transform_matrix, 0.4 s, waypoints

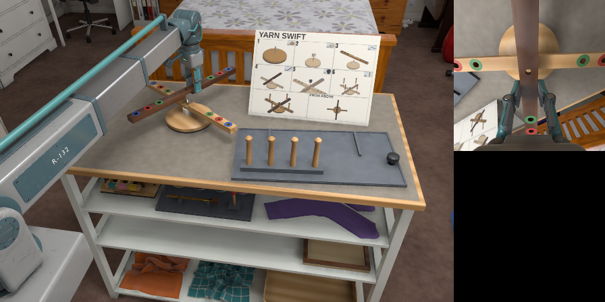R 845 -178 126, 0 0 -100, 58 82 0, 29. Base. Camera -293 -534 778, 76 17 -62, 18 -98 -4
matrix: -0.818 0.575 -0.004 0.845 0.575 0.818 0.002 -0.178 0.005 0.000 -1.000 0.126; gripper: 0.029
base: 0.000 0.000 0.000

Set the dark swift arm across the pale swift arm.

matrix: -0.818 0.575 -0.006 0.846 0.575 0.818 0.003 -0.177 0.007 0.000 -1.000 0.111; gripper: 0.000
